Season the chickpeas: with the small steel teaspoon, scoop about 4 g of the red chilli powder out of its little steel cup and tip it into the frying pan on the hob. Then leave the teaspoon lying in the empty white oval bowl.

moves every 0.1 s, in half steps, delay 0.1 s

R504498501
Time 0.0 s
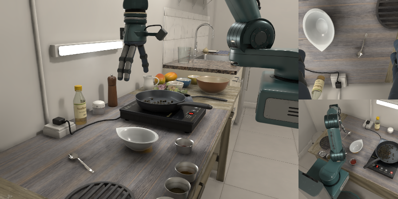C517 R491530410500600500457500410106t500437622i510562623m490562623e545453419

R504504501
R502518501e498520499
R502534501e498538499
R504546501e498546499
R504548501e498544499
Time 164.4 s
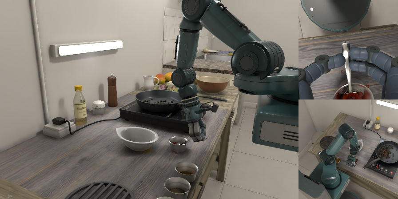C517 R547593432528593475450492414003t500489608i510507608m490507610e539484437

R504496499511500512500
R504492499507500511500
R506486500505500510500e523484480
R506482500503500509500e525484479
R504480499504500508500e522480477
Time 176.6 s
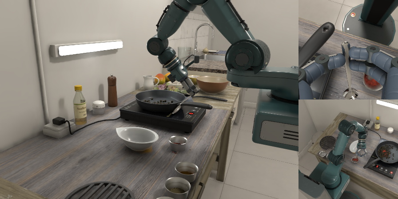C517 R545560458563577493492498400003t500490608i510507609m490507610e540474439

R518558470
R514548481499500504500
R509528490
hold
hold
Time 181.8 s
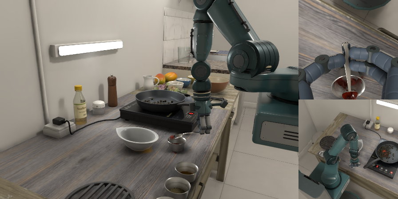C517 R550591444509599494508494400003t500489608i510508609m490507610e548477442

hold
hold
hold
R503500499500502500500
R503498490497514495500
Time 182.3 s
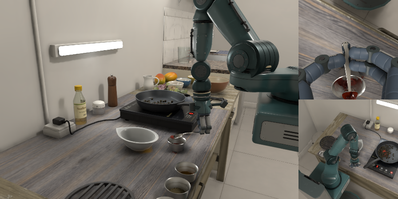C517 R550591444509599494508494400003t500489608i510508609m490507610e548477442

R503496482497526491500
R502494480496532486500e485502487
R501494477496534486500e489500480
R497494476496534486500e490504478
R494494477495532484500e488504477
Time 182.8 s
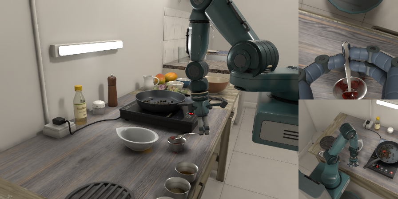C517 R550590439516598489485491402003t500489608i510508609m490507610e545477440

R492492479495532484500e488504479
R492492479494532486500e491508482
R491494481494532486500
R489494482493530483500
R488494484491530482500
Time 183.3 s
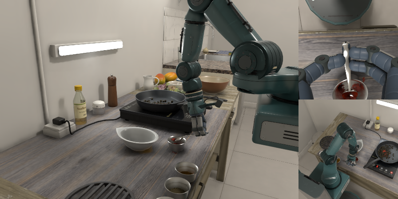C517 R547588434525595479458491410003t500489608i510507609m490507610e542479435

R488494486489528482500
R486498491485524481500
R487504496485520481500
R492508500491512489500
R499508502
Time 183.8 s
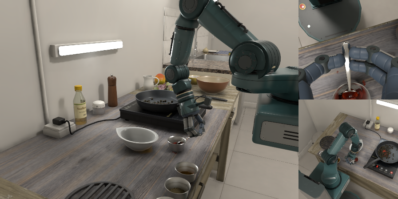C517 R543588429534585461434492425003t500489608i510507609m490507610e537484439

R501504503498500499500
R498500506
R494498506499500497500t500504498m500496498
R496498507499500497500
R496498507
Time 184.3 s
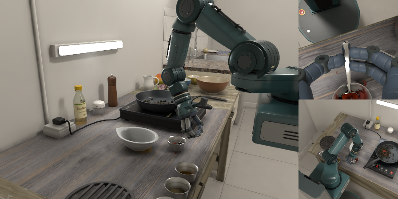C517 R542588430536584459433493426003t500489608i510508609m490507609e535487440

R498498506
R499502502503500503500
R502508501506500508500
R508512496510500514500
R512516495515500519500
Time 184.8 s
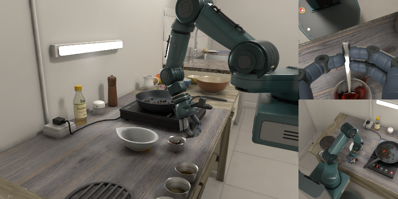C517 R541589431535585460433493426003t500489608i510508609m490507609e535487440

R511516493516500522500
R510516495515500519500
R508512496514500517500
R505510497512500516500
R505506497510500516500
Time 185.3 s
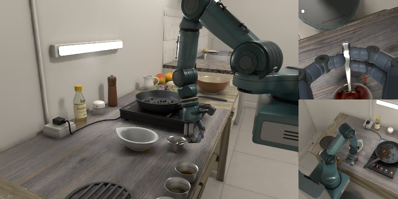C517 R542594430519594473434491425003t500490608i510508609m490507610e539484438

R507502498510500514500
R504496499510500509500
R504492501506500506500
R504484501503500505500e519486479
R503478499503500505500e521480473
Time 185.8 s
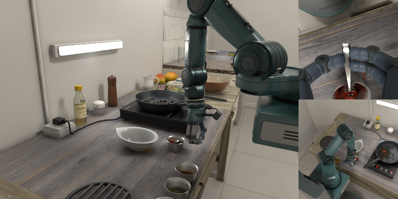C517 R543594429509598481435491424003t500489608i510508609m490507610e543481435

R505476497e518478474
R505478497e512482481
R504486501e508490488
hold
R502498501
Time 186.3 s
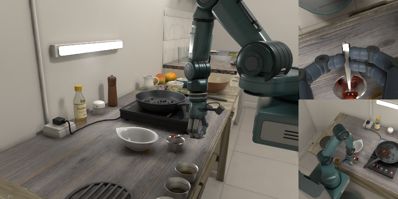C517 R543589429507598482435491424003t500489608i510508609m490507610e547477429

hold
hold
hold
R510500509501484498500e501504498
R517498520499468497500e507504498
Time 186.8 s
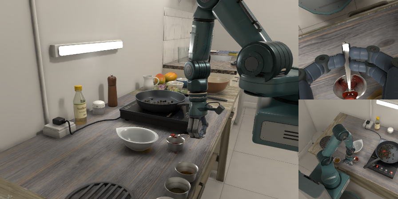C517 R543589429507598482435491424003t500489608i510508609m490507610e547477429

R518498524499462496500
R516498524499462496500
R513498525500462494500
R513496527498464493500
R510496528499464491500
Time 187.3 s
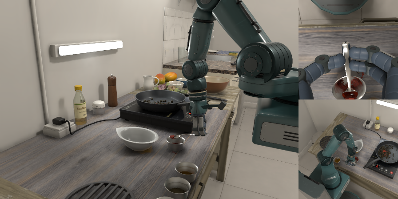C517 R547588435516598485462492408003t500489608i510508609m490507610e548478430

R508496528499462491500
R506496527499464489500
R504496526500466487500
R501496525501466484500
R497496524501466482500
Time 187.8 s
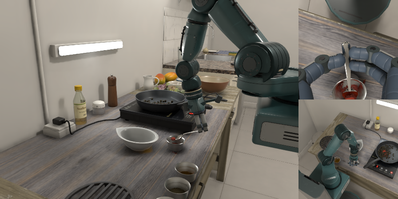C517 R549587442530595491494493400003t500489608i510508609m490507610e545480432

R495496522502468480500
R494496519505470478500
R490500518508474475500
R490504514508478475500
R494506506505488485500
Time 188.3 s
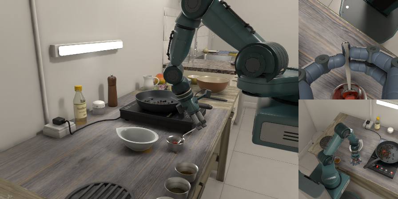C517 R547587448549587505521494402003t500489608i510508609m490507610e537484430

R499508502502496494500
R500506500
R497502497
R495500496
R495498496
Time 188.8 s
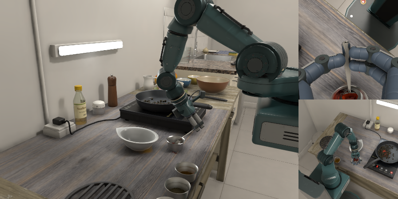C517 R546588448555583510526494404003t500489608i510508609m490507609e533488429

R495498496
R495500496
R499504497497500503500
R503506499495500509500
R508510502495500517500
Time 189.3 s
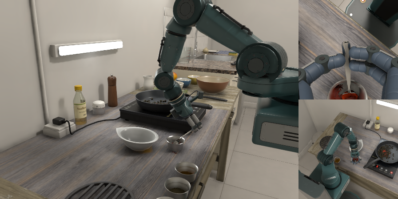C517 R544588447554584509526494404003t500489608i510508609m490507609e532488428

R511514504494500521500
R514516502493502523500
R513514500494504521500
R509510499494506519500
R510506495495508517500e522494509
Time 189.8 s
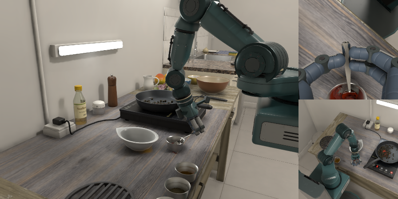C517 R546592447540592504526493404003t500489608i510508609m490507610e537486432

R509504492495512515500e521492506
R508500488496514513500e517494505
R509496486496518513500
R509492484498520512500
R507486483499520510500
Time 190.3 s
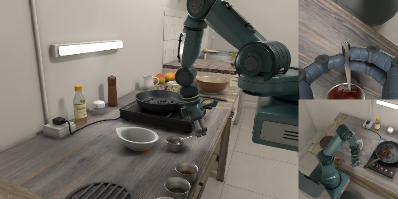C517 R547593445527596497517492402003t500489608i510508609m490507610e543483434

R507480485498516506500
R506478494
R507478498
R504486501499502502500
R504494501
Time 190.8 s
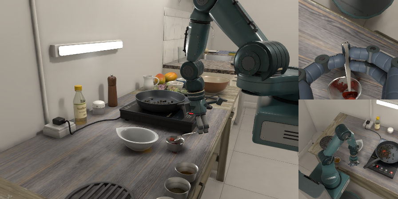C517 R548589441520598493505492400003t500489608i510508609m490507610e546478432

R504498501500500500500
hold
R502500501
hold
hold
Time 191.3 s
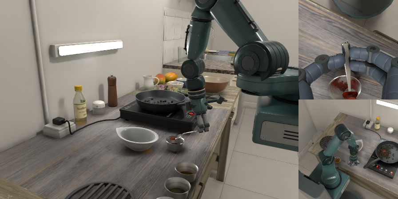C517 R548588441520598493505492400003t500489608i510508609m490507610e547477432

R502496501499500502500
R504486499500506508500
R507474498500514515500e532478485
R506460500500520515500e540470471
R503450503500524513500e542468459
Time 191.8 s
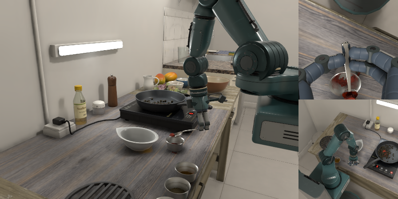C517 R549585441514599492500492400003t500489608i510508609m490507610e550475431

R497444510501528511500e539470454
R494442519500530508500e533474460
R491448537501532504500
R488456551501534503500
R484466564501532503500
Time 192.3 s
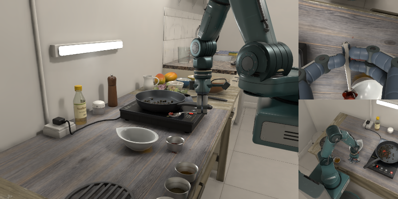C517 R547571445504600491476492403003t500489608i510508609m490507610e559467421

R484474572499528502500
R483484581499524502500
R484490587500522500500
R486494588499518496500
R486494588497516489500
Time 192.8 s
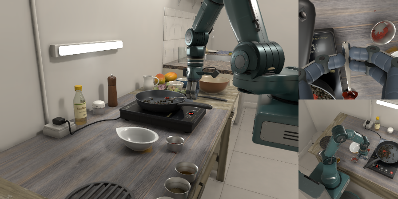C517 R542565465501600491452492413003t500489608i510508609m490507610e558469431

R485492590495512482500
R484490587493506477500
R485486575492500472500
R487482561494496467500
R487482548494492465500
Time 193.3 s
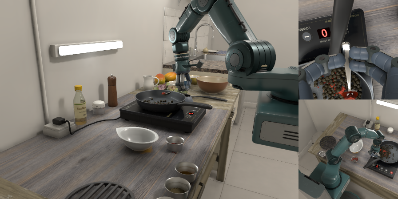C517 R538563487518597484444497417003t500489608i510508609m490507610e550479451

R488482540496490465500
R487482534498488466500
R487484527502486467500
R489488524506482468500
R490490520506480468500
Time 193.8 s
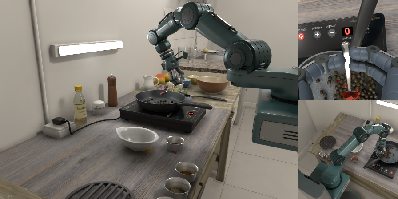C517 R535558497549586485453511412003t500489608i510508609m490507610e540492462

R491492516508478469500
R491492516509476471500
R491492514508474473500
R492494512508474475500
R493494510510474476500
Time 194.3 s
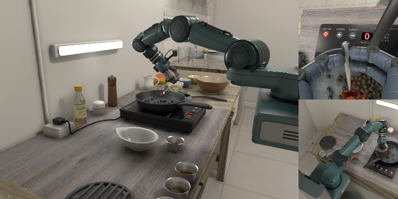C517 R532555503572569503478527406003t500489608i510507609m490507610e532502462

R493494508510472476500
R494494506509470478500
R494494506508470480500
R494494506508470480500
R494496506508468480500
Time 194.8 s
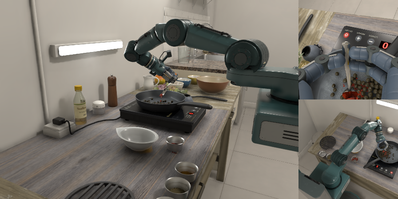C517 R530554506582551528509536407003t500489608i510507609m490507610e527504457

R494496505508468481500
R496496505509468484500
R498496506509468484500
R498496506509470486500
R499498504505480491500
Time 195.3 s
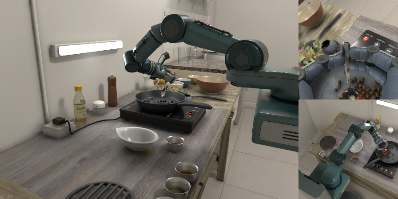C517 R528552508577534555541539418003t500489608i510507609m490507610e524501450

hold
hold
hold
R504498499
hold
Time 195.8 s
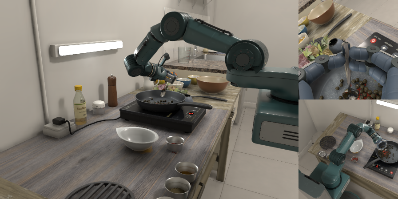C517 R527552508573529562550539423003t500489608i510507609m490507610e524499449

R506496495499508504500
R510490486495520511500
R515486478493528517500
R517484472490530518500
R516486469490530518500
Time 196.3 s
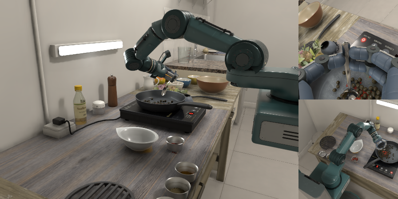C517 R528551505578536552538539416003t500489608i510507609m490507610e525498449

R514488469488530519500
R515490465488528519500
R517494459486528519500
R519498451486528519500
R521500446484528518500
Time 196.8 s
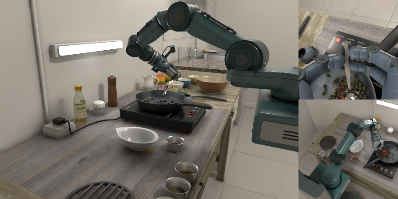C517 R532548495580554526508534406003t500489608i510507609m490507610e529492450

R521500439482528517500e519474487
R521502433482526517500e520472481
R522502421482524517500e524464476
R525502411480524517500e528460469
R526508408480520517500
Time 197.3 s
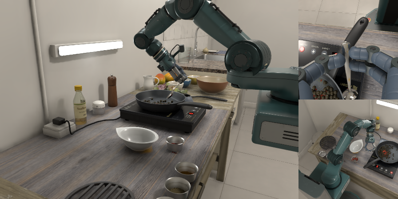C517 R536549477573569498481518404003t500489608i510508609m490507610e534483445

R524516407481516515500
R523526411484512512500
R522534417486508510500
R522542421489506507500
R522548427492504506500
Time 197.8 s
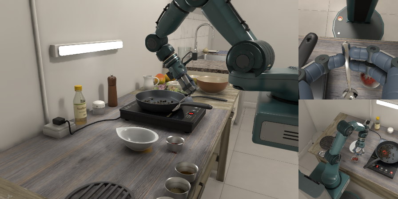C517 R542556450562575477466499406003t500489608i510508609m490507610e540475436

R518554441496502505500
R516558455498502506500
R514558469
R511552478
R506538487501500503500
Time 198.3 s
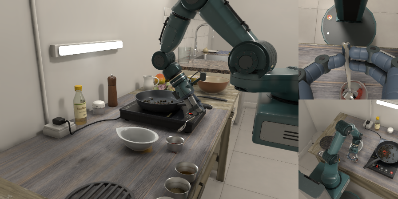C517 R546571437559577474465495407003t500489608i510508609m490507610e537478433

hold
hold
R504498501
hold
R499502496499508502500
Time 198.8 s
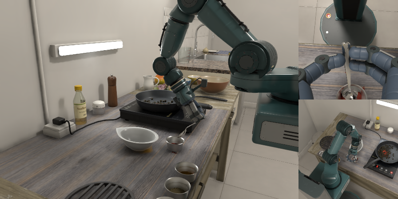C517 R547575436558577474465495407003t500489608i510508609m490507610e535480434

R495504488501524504500
R493506481503534505500
R492506479503538505500
R489508480503540505500
R489508482503540505500
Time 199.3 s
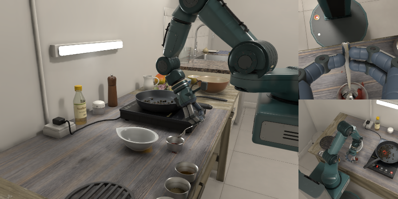C517 R544576431547580462443495418003t500489608i510508609m490507610e537480435

R487508481503538505500
R484508483503538503500
R484508483501538503500
R484508483501540503500
R483510486503540503500
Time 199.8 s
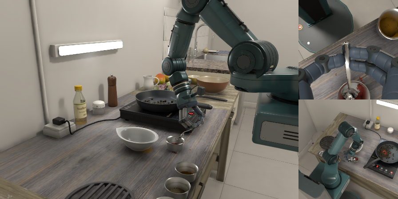C517 R539579426529582450418495443003t500489608i510508609m490507610e539480438

R481512488503538503500
R480512490501538503500
R480512492502540501500e509506499
R481512494502540501500
R478514495501538503500
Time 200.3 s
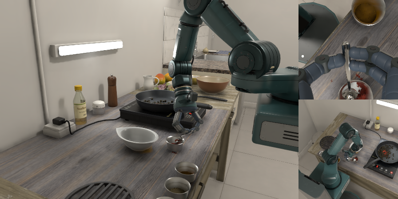C517 R533583423509583445403495476003t500489608i510508609m490507610e541481439

R479516500499538502500
R478520504500538500500
R484518504500530500500
R493514502t500504497m500497499
R505508504499498502500
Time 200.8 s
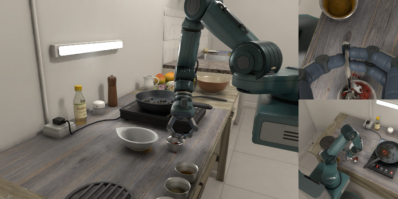C517 R527587423493583445400495506003t500489608i510507609m490507610e541484441

R515502507499484502500
R518500510500476500500
R518498510498474499500
R518498510498472499500t500505497i500496499m500496498
R520500510500466500500
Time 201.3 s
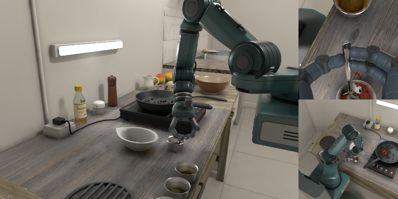C517 R531588424501583444401495490003t500490608i510508609m490507610e540486443

R522500511500462500500t500506496i500495497m500495497
R524498511500462500500
R523498513500462500500
R523500513500462500500
R521500515500462500500
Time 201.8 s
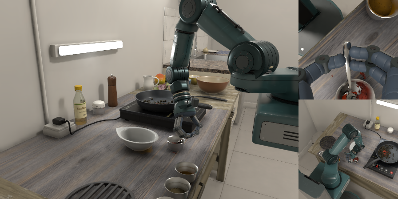C517 R536588428520583448410495457003t500490608i510508610m490507610e538486443

R518500516500460500500
R517500518500460500500
R517498520500462500500
R515498519500462500500
R514500521500462500500
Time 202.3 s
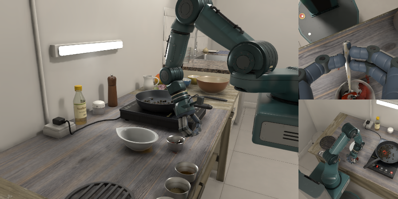C517 R541588432537583458430495428003t500490608i510508609m490507610e535487442

R512500521500462500500
R510498522500462500500
R508498521500462500500i500494496m500494497
R507500519500466500500
R507500519500468500500
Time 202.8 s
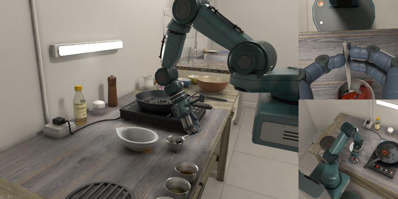C517 R543588438549583473459495409003t500490608i510508609m490507610e532487440

R505500518500468500500
R504500514500474500500
hold
hold
R502498501
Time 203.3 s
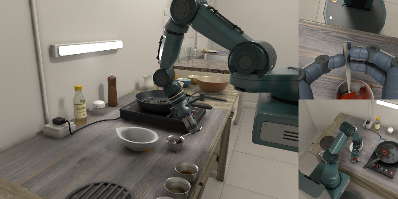C517 R544588441553583483478495403003t500490608i510508610m490507610e531488438

hold
hold
hold
hold
hold
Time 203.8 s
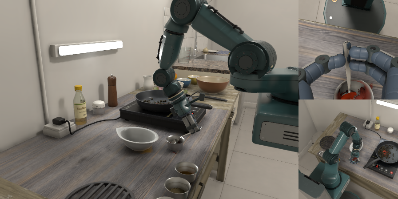C517 R544588441553583483478495403003t500490608i510508609m490507610e531487438

R504500508500488500500
R504500516500478500500t500505497i500493495
R503500518499474502500
R502502515499474504500m500495497
R502502513497478503500
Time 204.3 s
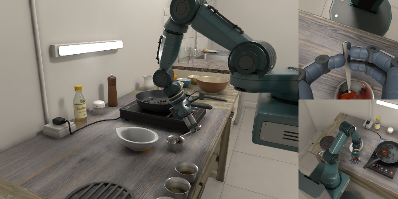C517 R544588444554583491493494400003t500490608i510508609m490507610e530487437

R505504510496486507500i500494495
R509510505493498515500t500505498
R511514499490508520500
R511516493489516524500
R512514489490520524500
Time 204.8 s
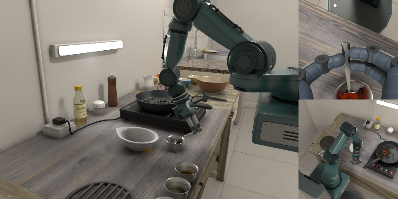C517 R545591445545589488498488401003t500489609i510507608m490507609e533486440

R510512488495522524500e530494518
R508510488497520522500t500504497i500497498m500498499
R505506489500516519500
R505502491503512518500
R504498493502508515500
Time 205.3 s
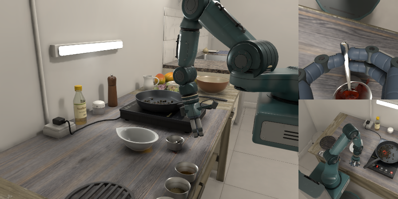C517 R546594442523595480484483403003t500489609i510506607m490506609e540484444

R506494495502504513500i500498499
R505486497501504511500
R504480495500504506500
R504476495499504502500i500498500e515482478
R506478495500504500500e517482472
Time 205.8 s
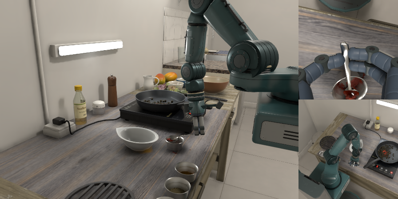C517 R547591440514597481481483403003t500489609i510506607m490506609e545480444

R505486497500504500500
R504494499
hold
hold
hold
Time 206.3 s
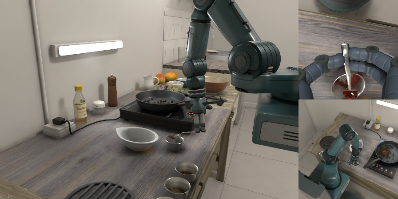C517 R547588440513597480479483404003t500489609i510507608m490507610e547477440

hold
R504498508507488498500
R506498514516476496500e497496470
R505498518518472495500e497500463
R505498518516472495500
